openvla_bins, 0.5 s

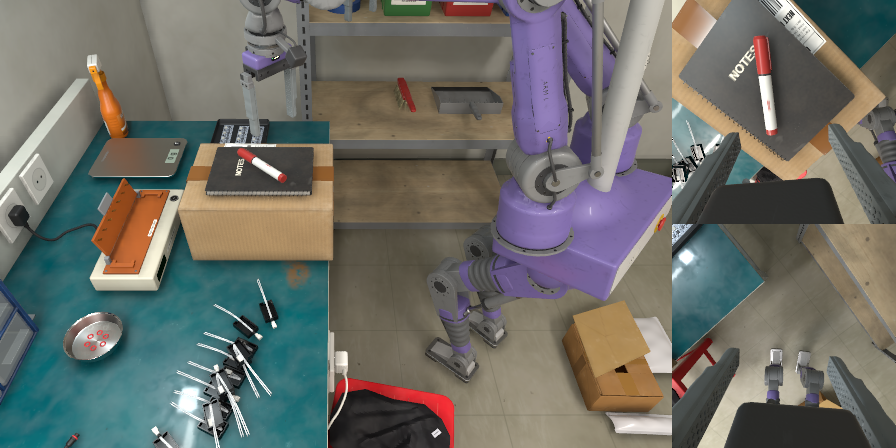R 62 -532 1178, -1 71 70, 70 -49 51, 80. L -117 -198 891, -1 71 70, 68 -51 53, 80. Camera 764, 1 -71 -70

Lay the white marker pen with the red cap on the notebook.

done
